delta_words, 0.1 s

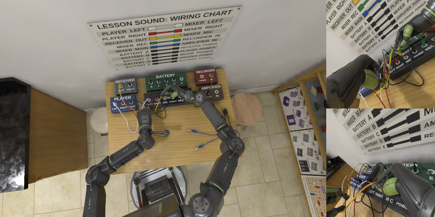R -2 1019 298, -84 45 -30, -31 6 95, 0, tips 15 40 124, 16 55 125, 7 45 65, -10 43 58, -22 41 53. L -86 1007 190, -4 95 31, 12 31 -94, 6, tips 15 -31 125, 16 -62 125, 6 -44 75, -10 -40 66, -21 -39 59. Base. Camera 1965, 0 98 21, 100 0 0

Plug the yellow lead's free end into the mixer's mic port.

R right 6 down 4 away 5t501506498i501494498m500500499r500500500l500500500 L right 0t500500500i500500500m500500500r500500500l500500500 B500500500
